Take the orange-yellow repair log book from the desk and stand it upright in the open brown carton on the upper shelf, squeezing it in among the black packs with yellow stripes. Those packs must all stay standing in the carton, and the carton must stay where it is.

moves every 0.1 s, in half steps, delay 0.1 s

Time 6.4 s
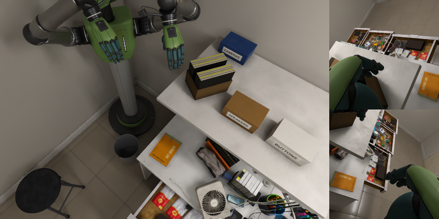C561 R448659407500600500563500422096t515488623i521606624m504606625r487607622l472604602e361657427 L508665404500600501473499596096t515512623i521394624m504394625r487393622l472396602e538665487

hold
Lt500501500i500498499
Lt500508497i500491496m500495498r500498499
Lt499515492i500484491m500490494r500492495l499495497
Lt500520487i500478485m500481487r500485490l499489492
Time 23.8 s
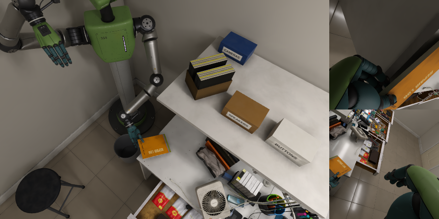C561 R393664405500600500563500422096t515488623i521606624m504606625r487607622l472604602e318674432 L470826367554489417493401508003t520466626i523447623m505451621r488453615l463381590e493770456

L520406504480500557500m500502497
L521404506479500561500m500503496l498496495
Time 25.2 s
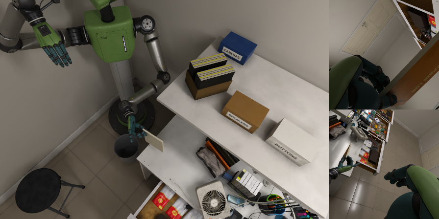C561 R393664405500600500563500422096t515488623i521606624m504606625r487607622l472604602e318674432 L478775360590488459538479590003t521467626i523448622m507450621r489454615l461377585e504772462

L500492494489490503500m498503498
Lm499503498
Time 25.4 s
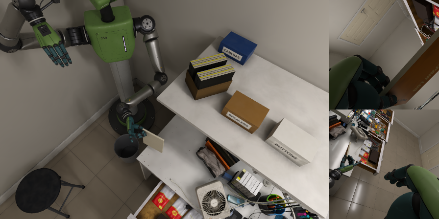C561 R393664405500600500563500422096t515488623i521606624m504606625r487607622l472604602e318674432 L478773359593488466533487594002t520467626i523448622m504452620r489454614l461377585e500771459

L500498500r499500500
Lm499504497
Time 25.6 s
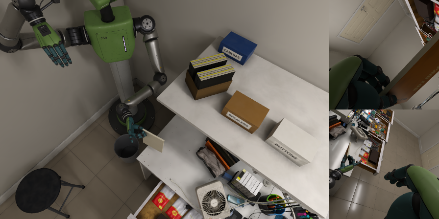C561 R393664405500600500563500422096t515488623i521606624m504606625r487607622l472604602e318674432 L478773359593488466533487594003t520467626i523448622m504451620r489454615l461377585e499771459

Lm501505497
L502490501502500501500m502506497r499501500
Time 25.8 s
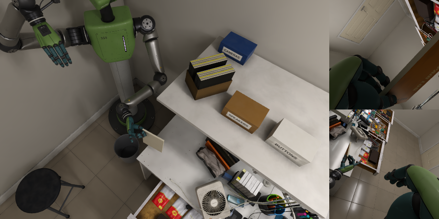C561 R393664405500600500563500422096t515488623i521606624m504606625r487607622l472604602e318674432 L478773359593487466533487594002t520467626i523448622m503451620r488454615l461377585e499771459

L503478499503500503500
L505458497505500506500
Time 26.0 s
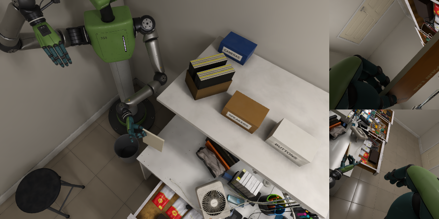C561 R393664405500600500563500422096t515488623i521606624m504606625r487607622l472604602e318674432 L478771359593488466533486593003t520467626i523448622m505451620r488454615l461377585e499771459

L506440495506502508500m499501499r501501499
L508418494507502511500m499503498
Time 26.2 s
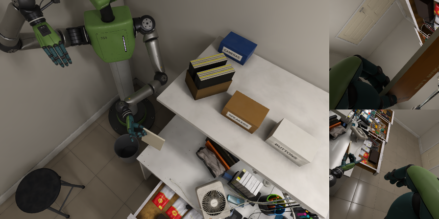C561 R393664405500600500563500422096t515488623i521606624m504606625r487607622l472604602e318674432 L479766359593492465533485593003t520467626i523448622m505451621r487454615l461377585e500770458

L511400493507500511500m499504497r502502498
L513386491506500508500m500505497e510450468
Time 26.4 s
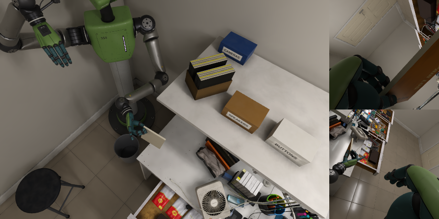C561 R393664405500600500563500422096t515488623i521606624m504606625r487607622l472604602e318674432 L480757358593497465534484592003t520467626i523448622m504450621r488454615l461377585e501767456

L513378491m501506496r501503498e511442466
L513374491501500503500m501507496e506440466
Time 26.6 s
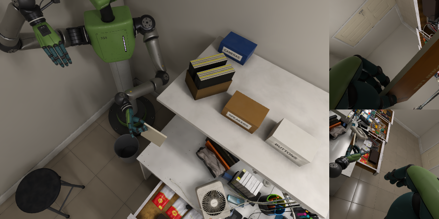C561 R393664405500600500563500422096t515488623i521606624m504606625r487607622l472604602e318674432 L482745357593500465535483592003t520467626i523448622m504451620r489454614l461377585e502762453

L513372491
L512370495
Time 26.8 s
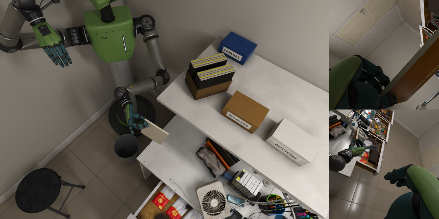C561 R393664405500600500563500422096t515488623i521606624m504606625r487607622l472604602e318674432 L483731356594501465535483592002t520467626i523448622m504451620r489455614l461377585e503756449

L511370499
L510370501
